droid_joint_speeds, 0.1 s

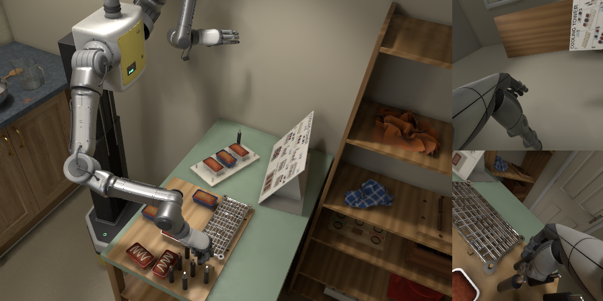R joints 12 51 -15 81 52 -47 0, 615 -565 66, 0 0 -100, 100 9 0, 10, tips 16 37 134, 25 62 135, 7 64 135, -11 58 131. L joints 144 24 -128 139 -107 101 -73, 456 230 515, 31 88 -37, -92 18 -35, 104, tips 9 10 133, 25 -112 135, 6 -113 135, -11 -113 131. Torso joints 930. Camera 836 -1297 1245, -16 74 -66, 96 27 7

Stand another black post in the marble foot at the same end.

[0.00, 0.00, 0.00, 0.00, 0.00, 0.00, 0.00, 1.00, 0.000, 0.000, 0.000, 0.000, 0.000, 0.000, 0.000, 0.000, 0.000, 0.000, 0.000, 0.000, 0.00, 0.00, 0.00, 0.00, 0.00, 0.00, 0.00, 0.00, 0.000, 0.000, 0.000, 0.000, 0.000, 0.000, 0.000, 0.000, 0.000, 0.000, 0.000, 0.000, 0.000]
